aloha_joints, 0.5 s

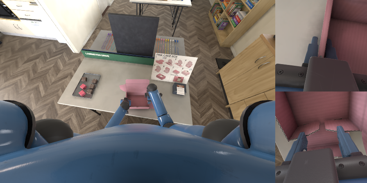R joints -17 2 91 0 -94 -75, 432 -108 81, 0 0 -100, 100 2 0, 67. L joints -25 -11 89 -23 -50 34, 443 120 28, 56 7 -83, 0 -100 -9, 17. Torso joints 774. Base. Head 0 63. Camera 86 2 920, 46 0 -89, 0 -100 0
[-0.439, -0.198, 1.552, -0.404, -0.880, 0.595, 0.18, -0.289, 0.043, 1.597, 0.002, -1.643, -1.303, 0.71, 0.774, 0.000, 0.000, 0.000, 0.000, 1.100]

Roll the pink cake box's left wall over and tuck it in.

[-0.457, -0.165, 1.465, -0.470, -0.860, 0.666, 0.12, -0.285, 0.040, 1.576, 0.001, -1.621, -1.305, 0.72, 0.772, 0.000, 0.000, 0.000, 0.001, 1.099]
